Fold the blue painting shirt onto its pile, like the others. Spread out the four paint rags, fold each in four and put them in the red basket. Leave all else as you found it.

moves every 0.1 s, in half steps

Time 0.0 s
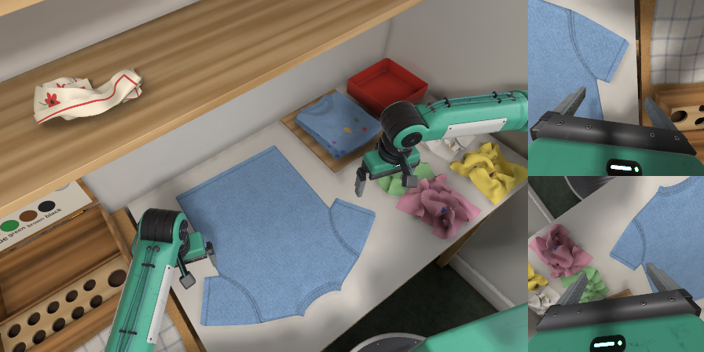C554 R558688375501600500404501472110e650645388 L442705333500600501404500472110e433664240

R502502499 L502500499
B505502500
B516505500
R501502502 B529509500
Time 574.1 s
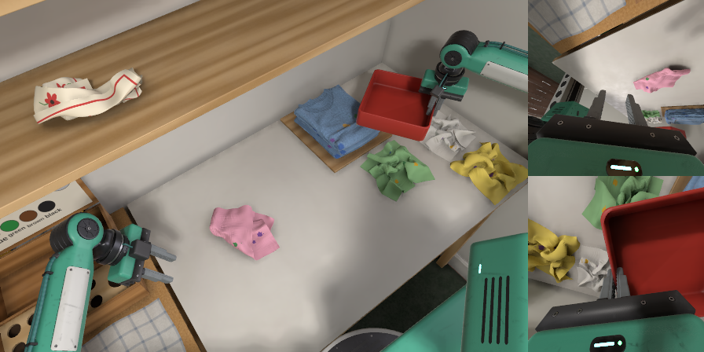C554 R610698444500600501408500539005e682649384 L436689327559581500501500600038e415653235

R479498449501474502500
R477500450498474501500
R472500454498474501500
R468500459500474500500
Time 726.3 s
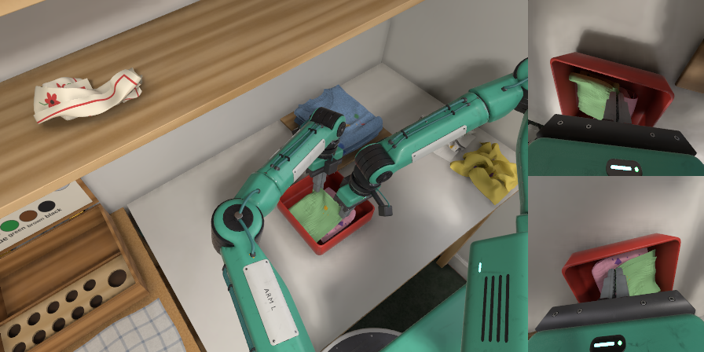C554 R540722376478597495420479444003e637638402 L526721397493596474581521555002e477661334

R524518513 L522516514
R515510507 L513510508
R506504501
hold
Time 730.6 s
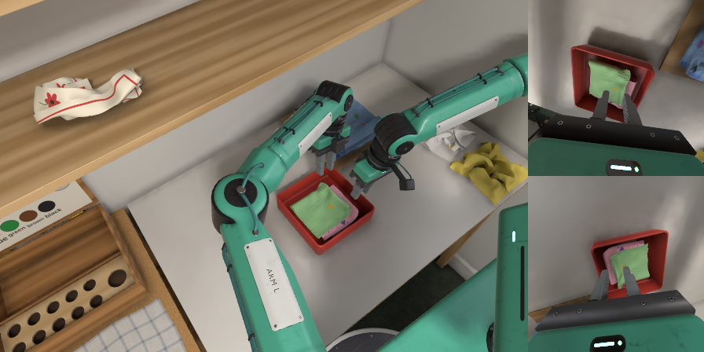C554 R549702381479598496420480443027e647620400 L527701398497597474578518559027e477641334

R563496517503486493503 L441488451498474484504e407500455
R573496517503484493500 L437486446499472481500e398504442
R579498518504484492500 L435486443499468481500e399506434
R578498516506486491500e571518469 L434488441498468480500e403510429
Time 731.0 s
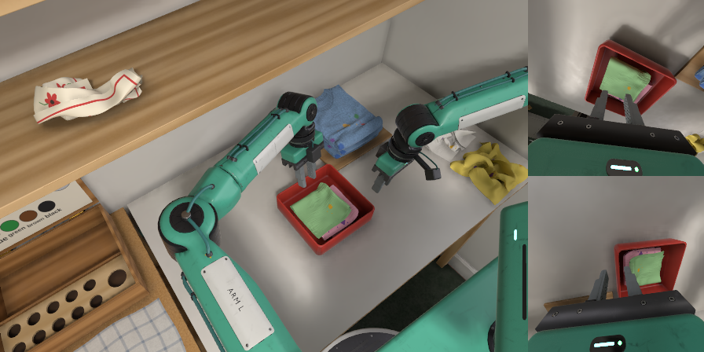C554 R564701385484599496426485434030e663623395 L514698387515596475566509575031e455642323

R578500516504486492503e567518467 L434486444498468480504e409514423
R575498516504484492500e566526468 L435484446501468480500e415512421
R578502513504484492500e571546465 L436488445499468481500e424516414
R580502512504484492500 L438486443498470480500e429520413
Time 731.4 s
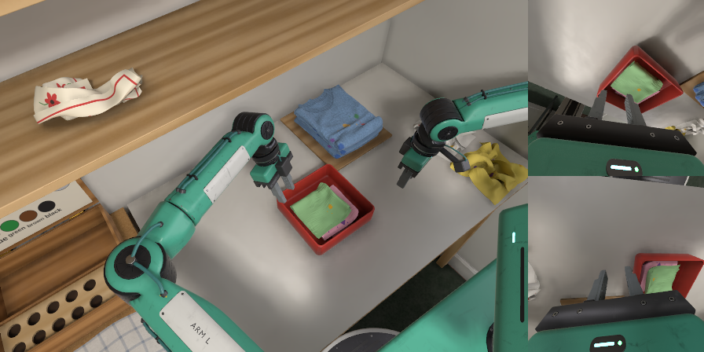C554 R581700388490599497434491426033e678630387 L500695376534592481547501588035e436645305

R579504511504482492500e565538457 L439486445497470478500e438518412
R576506507504482495500e565546449 L442488446497470478500e443516413
R579510505504482495500 L442490446497470478503e451516410
R579508505504480495500 L445484446497472478500
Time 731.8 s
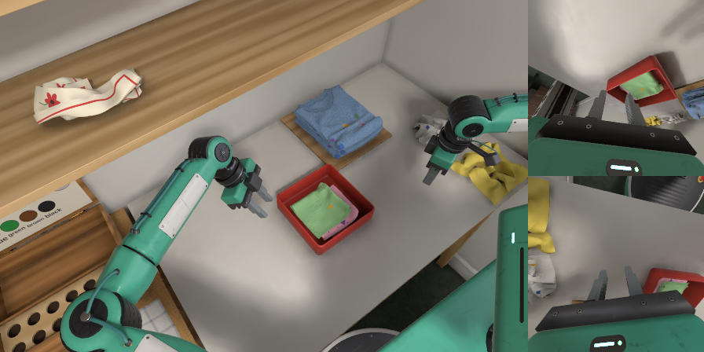C554 R598701391493600498444495417033e693640375 L488692365552585489526497597038e423649284

R580512502503480493500 L444486444497472478500
R577514502503482493500 L444488444495470476500
R576518500503482493500 L446490445495470476500
R573518500503482493500 L446488445497470478500e480506402
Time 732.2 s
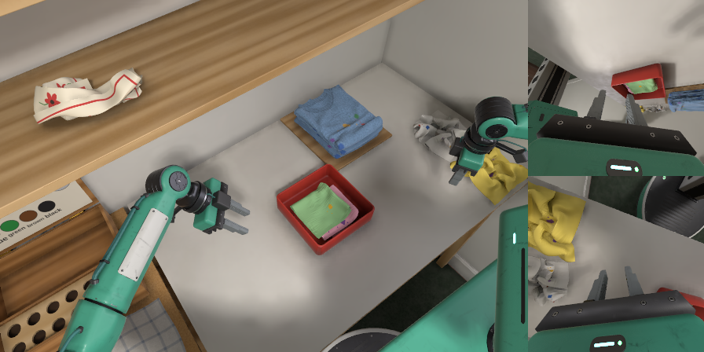C554 R615704391498600499456498410033e705652361 L475689353567574500503497600038e416653263

R570518499502482496500 L447486447498472480503
R568518499502484496500 L447486447501472477500
R564522497500486497500 L450486447504474475500
R561526496502488499500 L449488445506474474500
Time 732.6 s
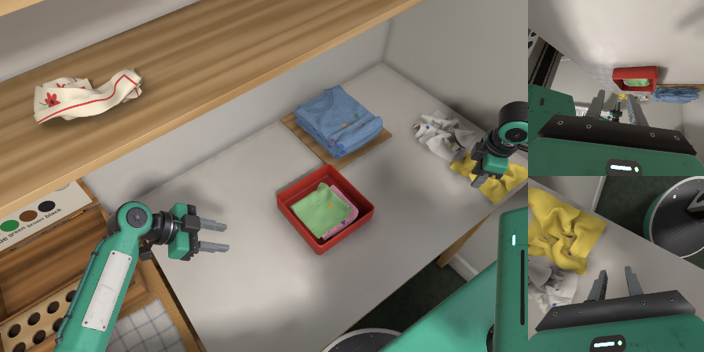C554 R629708391500600500468499405033e711661347 L464685342577562515482498598041e414655241

R560530494502488499500 L452488443507474475500e508502401
R559534493502488499500 L454488445507474475500e513494400
R554536494500488500500 L456486445508474477500
R550538494500490500500 L459490448508476477500
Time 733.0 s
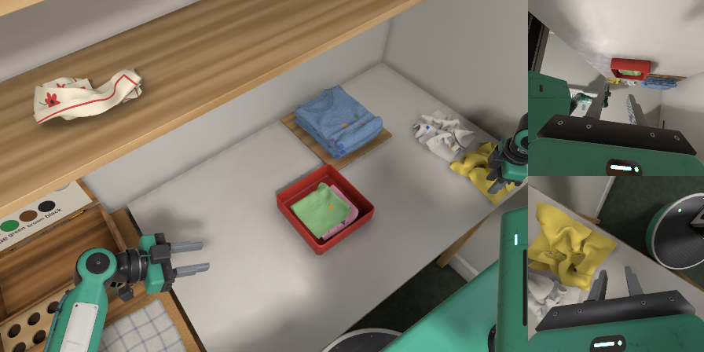C554 R642715390500600500476500403033e715667332 L454683331582546534463498593041e417655219

R543532494502492499500 L463488455508480480500
R531526492502494499500 L473494465504484485500
R521518495500496500500 L483496476503490490500
R509510499 L492498489501496494500
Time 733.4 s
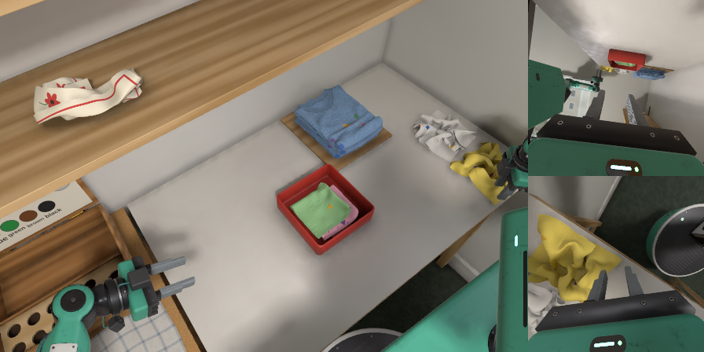C554 R649720389500600500481500402033e717668324 L448681323582535546452499587041e420654207

hold
L502502499500500500500
hold
R502504496
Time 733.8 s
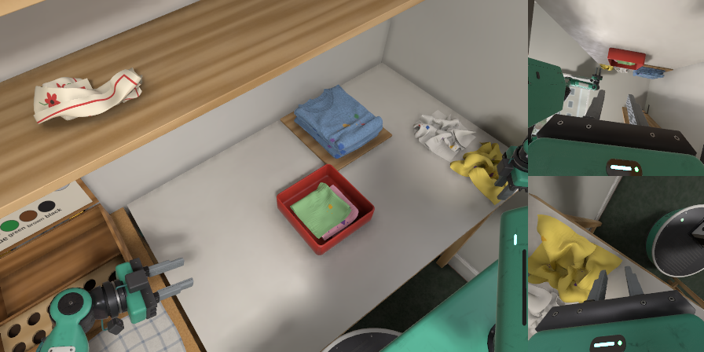C554 R649721389500600500481500402033e717668324 L447680323582534546451500587041e420654206

R504510495
R504520495
R505530497
R505536497e501504494
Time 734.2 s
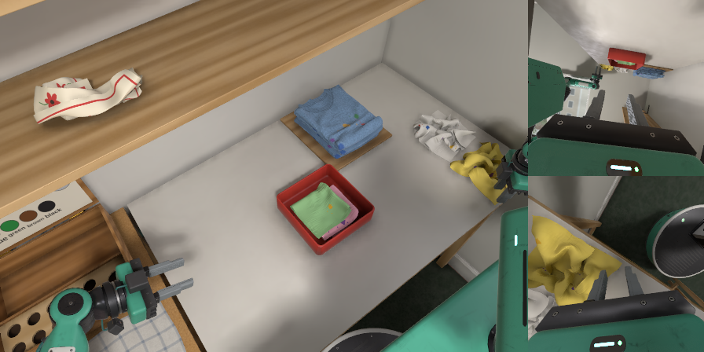C554 R650724388500600500481500402033e717668323 L447680323582534546451500587041e420654206

R503538498e500506497
R502536499
R500528497
R502520499500498500494
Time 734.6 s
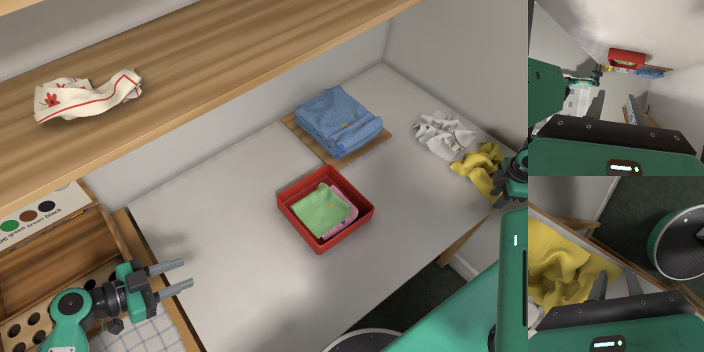C554 R650732388500600500481500402033e717668323 L447680323582534546451500587041e420654206

R501510502
R500506500500500500493
R501506502
R501504502500500500494
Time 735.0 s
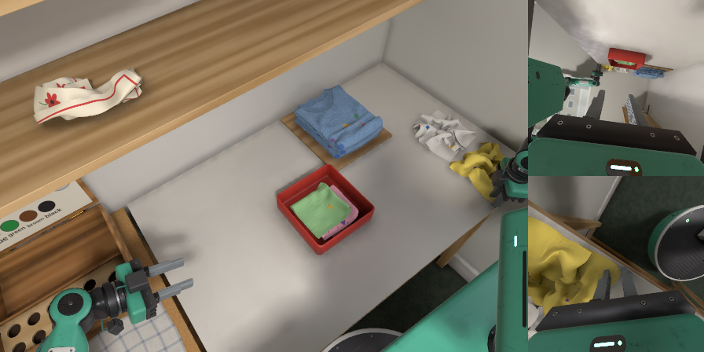C554 R650732388500600501482501402020e717668324 L447680322582534546451500587041e420654206

R502504503
R501504502498500501493
R502504503498500501493
R501502502500500500495
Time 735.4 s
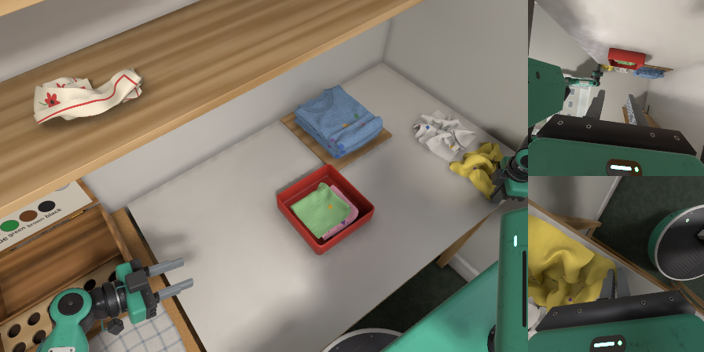C554 R650732389500600500482500402005e717667324 L447680323582534546451500587041e420654206

hold
R502500499
hold
hold
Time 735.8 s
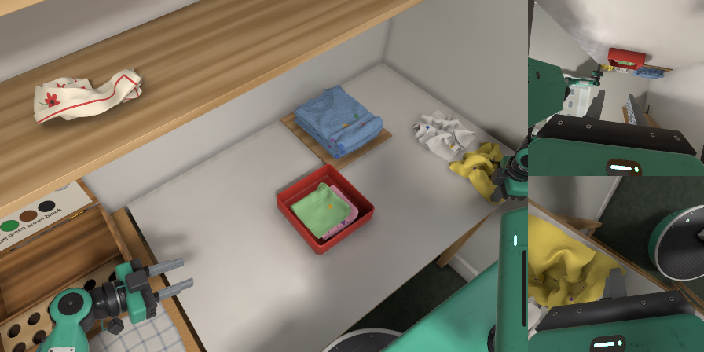C554 R650732389500600500482500402000e717667325 L447680323582534546451500587041e420654206

R500496500
R499492498500500500520
R498492494
R497494490500500500526e500508493
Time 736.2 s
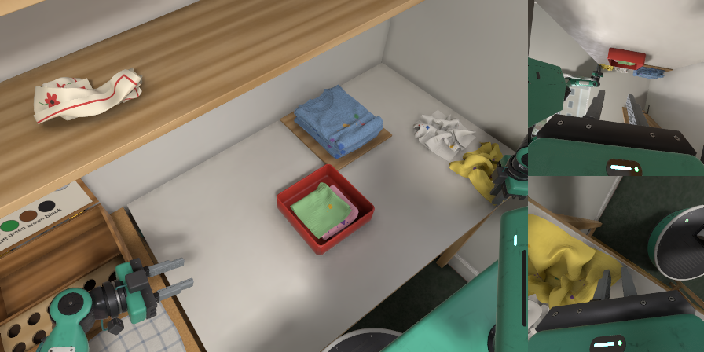C554 R650730389500600500482500402020e717667324 L447680323582534546451500587041e420654206

R499496491
hold
hold
R502504499
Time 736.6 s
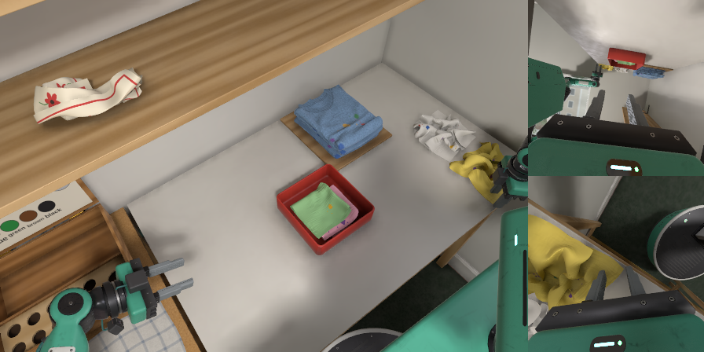C554 R650730388500600500482500402038e717668324 L447680323582534546451500587041e420654206

R500508497
R500512497
R502516499
R500520500
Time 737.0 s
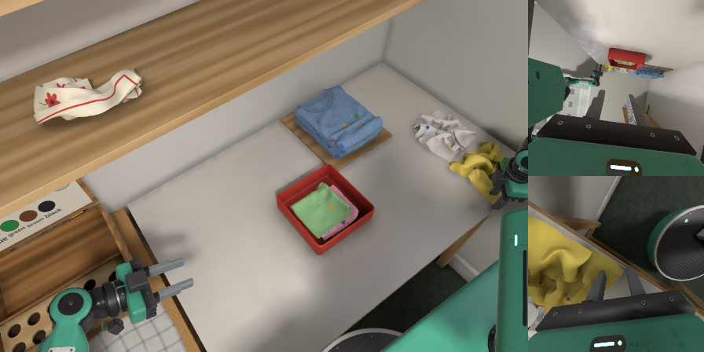C554 R650732388500600500482500402038e717668324 L447680323582534546451500587041e420654206

R500516500
R502512499500500500492
R502510499498500501500
R502510499498500501492
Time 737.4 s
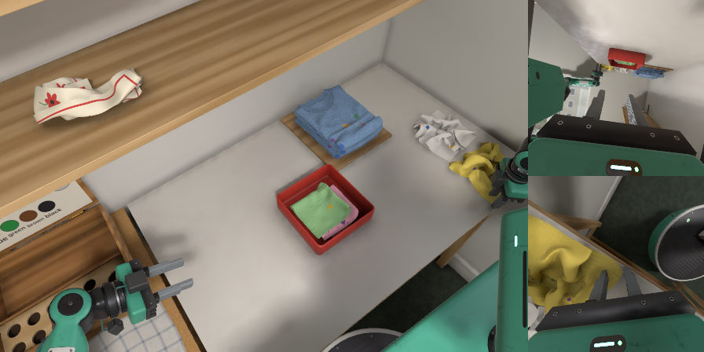C554 R650732389500600501482501402023e717667324 L447681323582534546451500587041e420654206

R501510502 L503500500
R501510502498500501491
hold
R503508500498500501493
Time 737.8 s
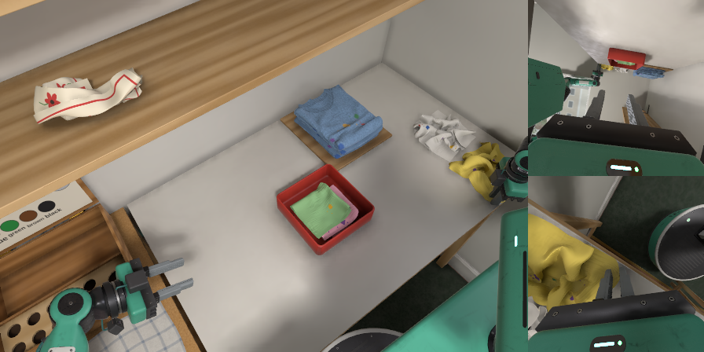C554 R650732389500600501482501402006e717667324 L447680323582534546451500587041e420654206

R502508503498500501493
hold
R503506500
hold
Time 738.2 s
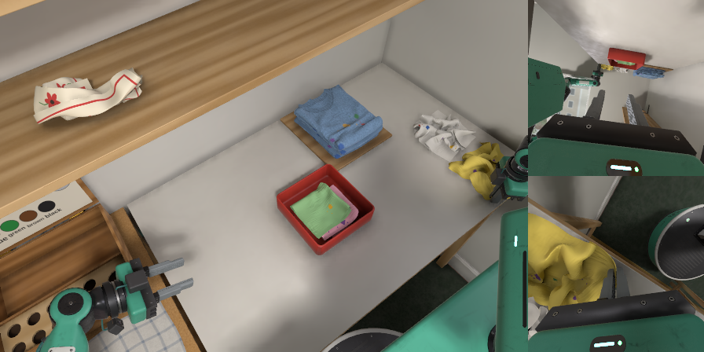C554 R650732390500600500482500402004e717667325 L447680323582534546451500587041e420654206

R503504500500500500495
hold
hold
hold
R500492500e498506501
